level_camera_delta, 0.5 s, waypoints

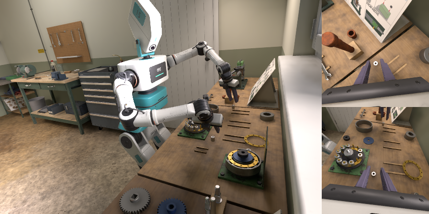R 212 494 862, 32 74 59, 88 0 -48, 38. L 453 495 1249, 31 93 20, 52 1 -85, 38. Base. Camera 1363, -4 36 93, 99 12 0

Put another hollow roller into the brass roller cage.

R498539502500500500500 L500500500 B500500500
